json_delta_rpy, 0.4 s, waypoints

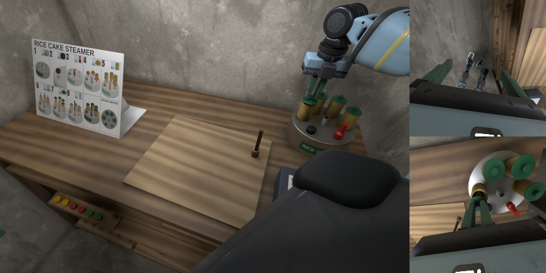R 405 -642 185, 0 0 -100, -77 -64 0, 12. L 376 163 291, 0 0 -100, 28 -96 0, 110. Base. Head -36 45. Camera 169 -48 537, 57 -42 -71, -59 -81 0

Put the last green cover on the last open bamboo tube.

{"right": {"position": {"x": 0.4, "y": -8.8, "z": -1.3}, "rotation": {"roll": -0.2, "pitch": 0.2, "yaw": -0.5}, "grip": 0.09}, "left": {"position": {"x": -0.1, "y": -0.3, "z": -0.3}}, "base": {"forward": 0.2, "left": 0.2, "turn_left": 0.0}, "head": {"pan": 0.7, "tilt": -0.2}}
